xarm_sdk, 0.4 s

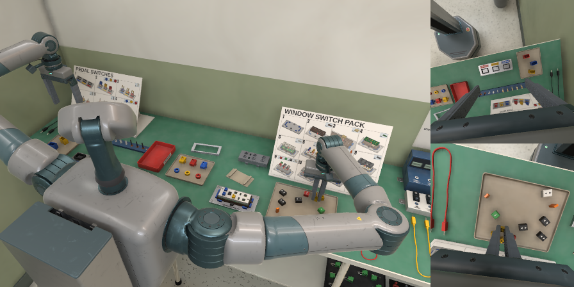R 586 -439 42, 1 -1 -100, -12 99 -1, 11. L 436 587 301, 0 0 -100, 0 100 0, 128. Base. Camera -295 -442 992, 69 34 -64, 42 -91 -3
right.set_servo_cartesian([585.6, -438.9, 42.2, -179.6, 0.3, -172.9])
right.set_gripper_position(72)
left.set_servo_cartesian([436.2, 587.0, 300.9, -180.0, -0.1, 180.0])
left.set_gripper_position(850)
base.move(0.0, 0.0, 0.0)

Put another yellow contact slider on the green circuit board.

right.set_servo_cartesian([559.5, -369.4, 82.5, -179.8, -0.2, -173.6])
right.set_gripper_position(39)
left.set_servo_cartesian([435.9, 587.2, 300.8, -180.0, 0.0, 180.0])
